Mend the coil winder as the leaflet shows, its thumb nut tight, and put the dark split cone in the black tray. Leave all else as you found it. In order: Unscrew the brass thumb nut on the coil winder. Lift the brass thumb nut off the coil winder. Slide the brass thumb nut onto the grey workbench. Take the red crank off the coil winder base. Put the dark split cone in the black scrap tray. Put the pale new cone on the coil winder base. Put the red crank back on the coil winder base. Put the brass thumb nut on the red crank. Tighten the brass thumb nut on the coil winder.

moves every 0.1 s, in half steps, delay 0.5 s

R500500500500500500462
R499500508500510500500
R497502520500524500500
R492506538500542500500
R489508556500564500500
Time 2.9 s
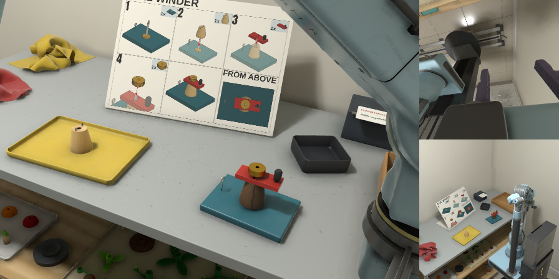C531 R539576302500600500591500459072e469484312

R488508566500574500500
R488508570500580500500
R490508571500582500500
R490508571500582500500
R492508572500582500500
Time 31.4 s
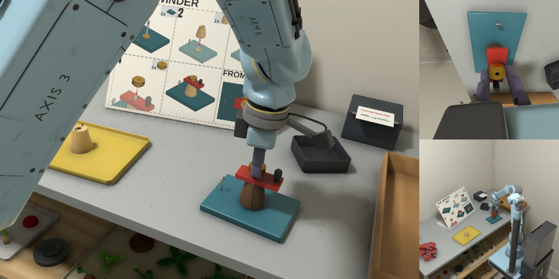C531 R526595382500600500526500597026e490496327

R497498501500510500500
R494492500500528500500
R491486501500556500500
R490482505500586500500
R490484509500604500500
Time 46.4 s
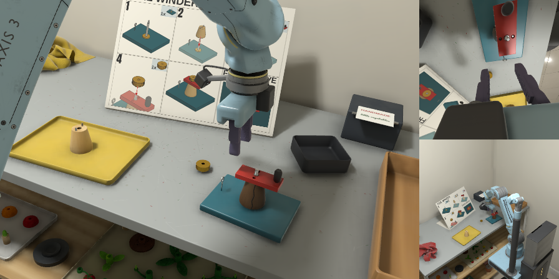C531 R525589394504600498456500410041e472495349

hold
hold
hold
R500522500500502500500
R501542498
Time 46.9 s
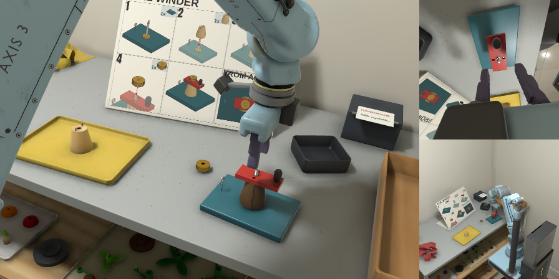C531 R529589390500600500456500410041e474495348

R501548496500502500500
R498540493500504500500
R498522495
R499508497
hold
R500500500500500500460
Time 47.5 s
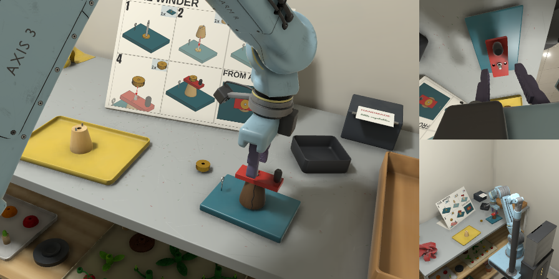C531 R529597389500600500455500411041e476498350

hold
hold
hold
hold
hold
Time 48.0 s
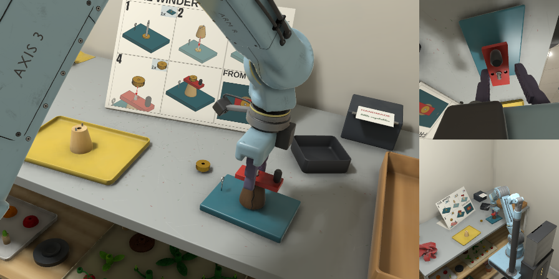C531 R528599389500600500454500411040e476498351

hold
hold
R500474500
R502452505
R505452532
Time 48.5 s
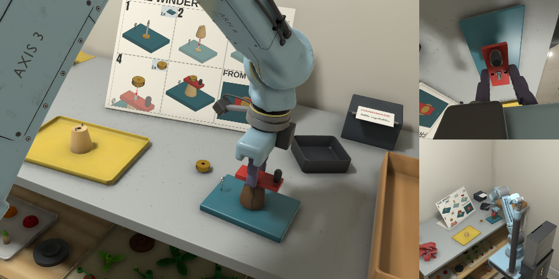C531 R529599389500600500454500411031e476498351

R510468564
R511484588
R514498597
R513516599
R514534591
R509560566
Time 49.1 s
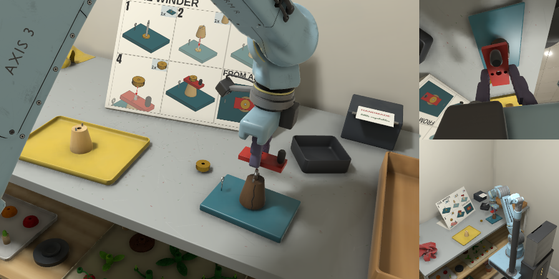C531 R530590396500600500454500411031e475498352

R507586539
R502592516
R500586504
R499562497
R501534498500500500510
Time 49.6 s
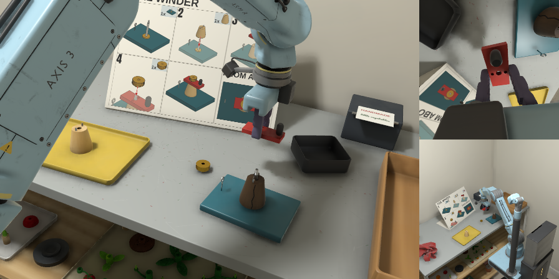C531 R534599421500600499454499411031e480513368

R501514498
hold
hold
hold
hold
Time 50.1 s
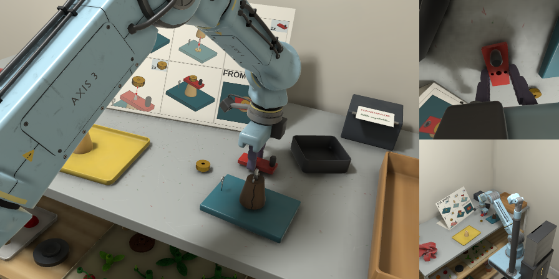C531 R534615422500600500454500411032e484522374

R501490503
R502474505
R502450505
R500430500e491468477
R498412484
R495410464500500500504
R491436434
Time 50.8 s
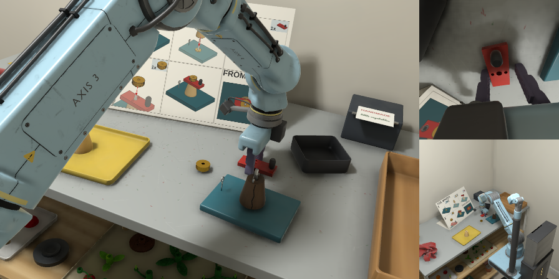C531 R534614422500600500454500411042e484521373

R487466410
R486488396
R484496397
R487500416
R491500445
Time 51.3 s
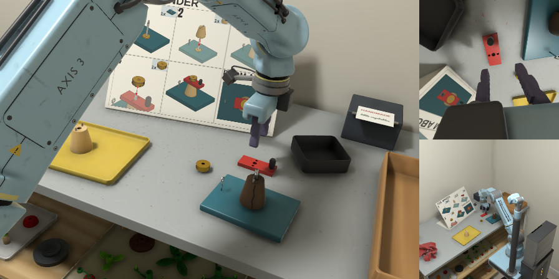C531 R533594417500600500454500411046e479508363

R497500473
R499500491
hold
hold
hold
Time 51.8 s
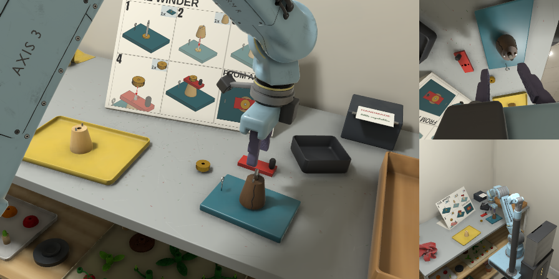C531 R529591392500600500454500411046e474497350

hold
hold
R500512500
R500528500
R500542500
R501548498
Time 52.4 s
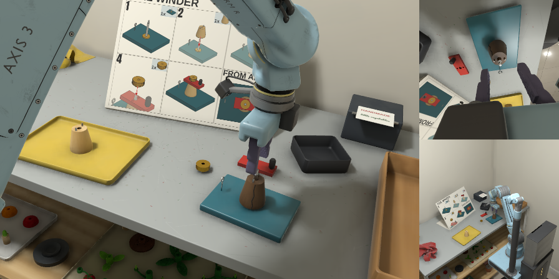C531 R529591390500600500454500411046e474496349

R500542496
R498530493
hold
R500504500
R500502500500500500460
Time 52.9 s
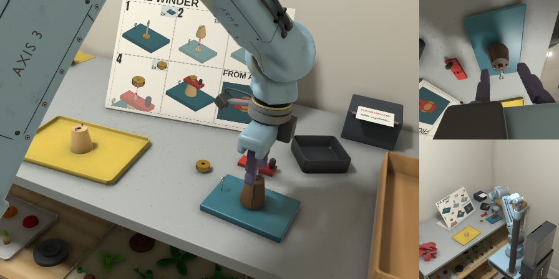C531 R529599390500600500454500411046e477499352

R500500500500500500460
R500500500500500500460
R500500500500500500461
hold
hold
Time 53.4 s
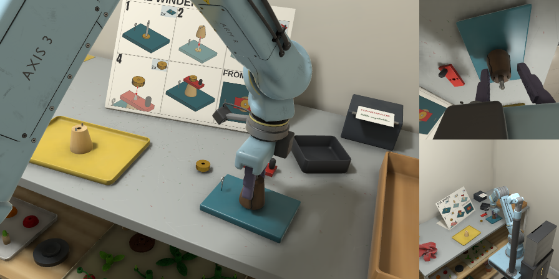C531 R529603389500600500454500411046e478500353

hold
hold
R500484500
R500468500
R500450500
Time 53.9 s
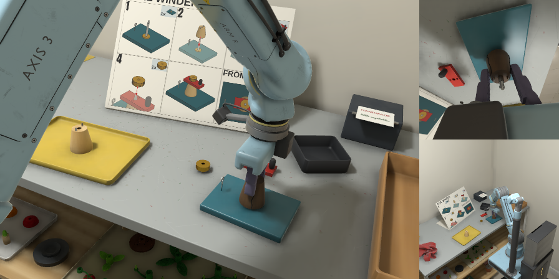C531 R529603389500600500454500411035e478500353

R500440500
R500434500
R502436507
R517454541
R532474572
R533490577
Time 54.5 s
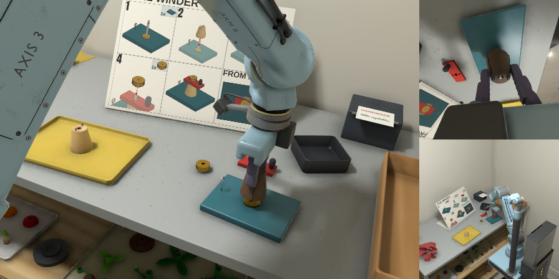C531 R529594389500600500454500411035e475497349

R523496558
R512500530
R505502510
hold
hold
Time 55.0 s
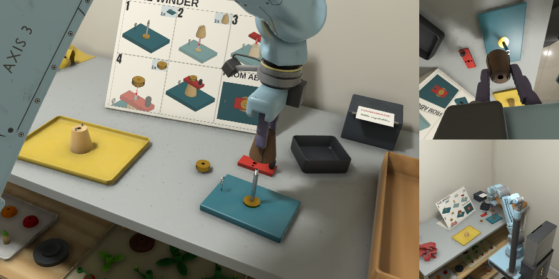C531 R533583400500600499454499411035e476500354

B500499500
R500500500 B500491500
B500476500
B500462500
B500454500
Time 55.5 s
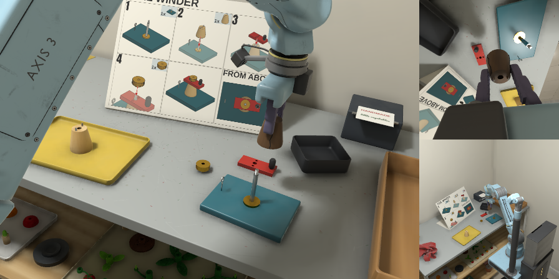C531 R536583405500600500454500411035e478502357

B499455500
B499463500
B501478500
hold
hold
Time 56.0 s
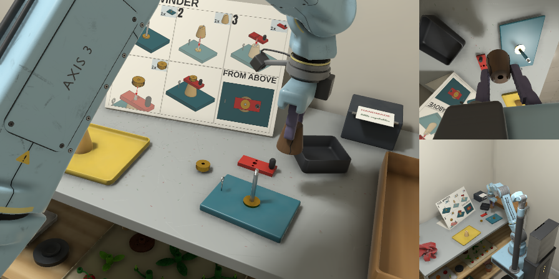C531 R549583399500600500454500411035e491502351

hold
hold
hold
hold
hold
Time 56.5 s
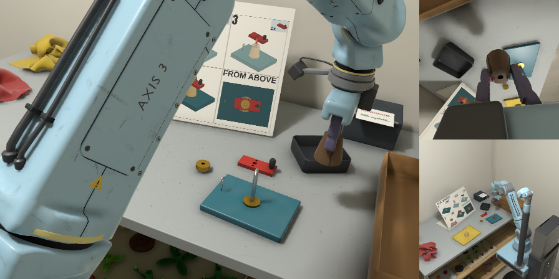C531 R559582395500600500454500411035e501502346

R504506517
R512512537
R519522563
R525528580
R527534592
R530534591
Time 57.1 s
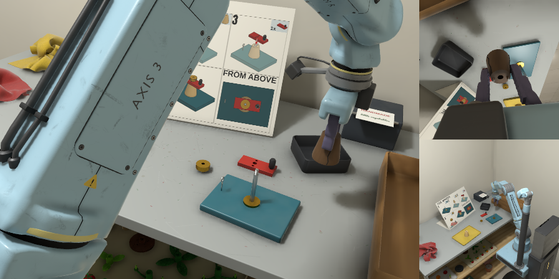C531 R559583396500600500454500411035e501503347

R527534581
R524534571
R519540557
R511562532
R506564513
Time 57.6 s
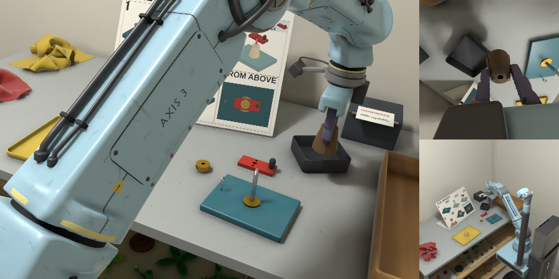C531 R566590418500600499454499411035e509522362

R500546504
R500522500502500501511
R500508500
hold
hold
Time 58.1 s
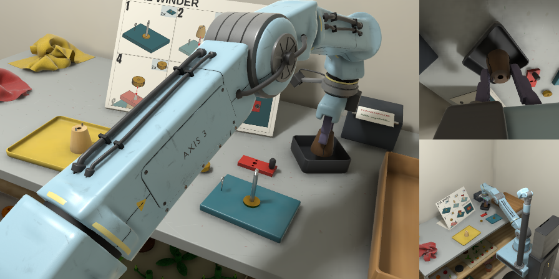C531 R570605430500600500454500411035e515542371

hold
hold
hold
hold
hold
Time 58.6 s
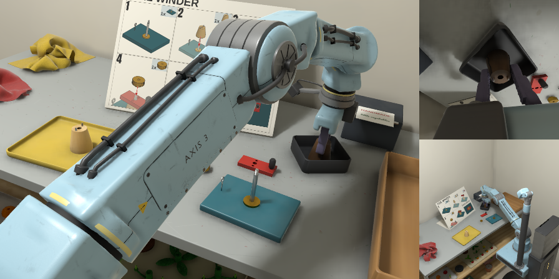C531 R570607430500600500454500411035e516542371

hold
R501474503
R499446504
R480428503
R454430502498500499503
R425452501
R406482498
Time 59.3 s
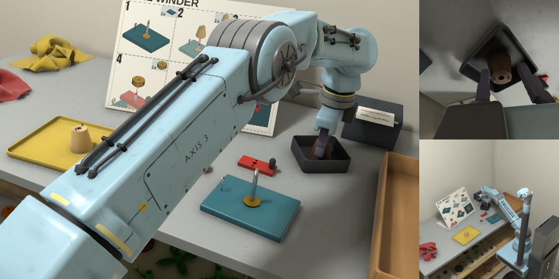C531 R570605431500600500454500411046e516542371

R397498499
R393498500
R391498499
R391500499
R391500499
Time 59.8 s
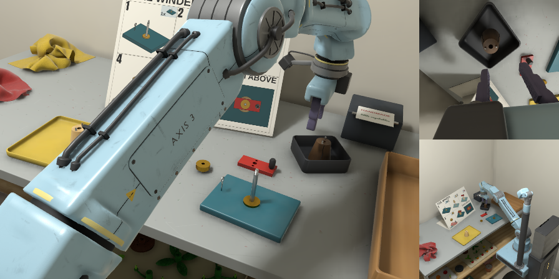C531 R558591431500600500454500411049e504526369

R393500500
R393498500
R394500498
R394500498e452476486
R395500500
